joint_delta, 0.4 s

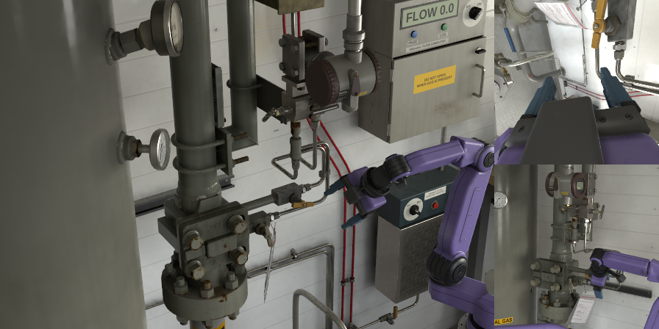R joints 22 -71 -20 105 -43 85 -4, 383 23 1297, 61 -33 -72, 56 -47 69, 78. Camera 150 1709 2285, 23 -86 -46, -97 -25 -3

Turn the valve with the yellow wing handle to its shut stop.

R449479584484381579286500
